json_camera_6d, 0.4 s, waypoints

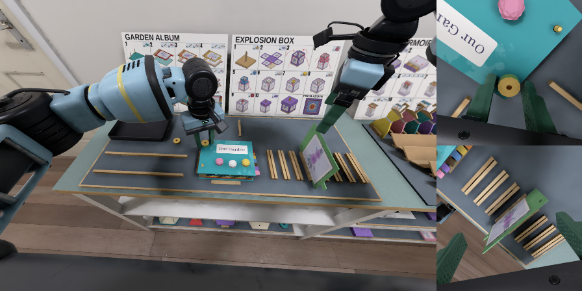R 259 -78 352, 0 62 78, 54 -66 53, 110. L -43 -12 485, -1 63 78, -92 29 -25, 33. Base. Head 3 51. Camera 439, 0 -63 -78
{"right": {"position": [0.259, -0.078, 0.352], "rotation": [-0.840, -0.425, 0.337, 0.543, -0.655, 0.525], "gripper": 0.110}, "left": {"position": [-0.043, -0.012, 0.485], "rotation": [0.384, 0.718, -0.580, -0.923, 0.294, -0.247], "gripper": 0.033}, "base": [0.000, 0.000, 0.000], "head": [0.051, 0.892]}

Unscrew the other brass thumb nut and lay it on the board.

{"right": {"position": [0.259, -0.078, 0.352], "rotation": [-0.840, -0.425, 0.337, 0.543, -0.655, 0.525], "gripper": 0.110}, "left": {"position": [-0.043, -0.013, 0.486], "rotation": [-0.533, 0.658, -0.532, -0.846, -0.420, 0.328], "gripper": 0.033}, "base": [-0.001, 0.000, 0.000], "head": [0.050, 0.892]}
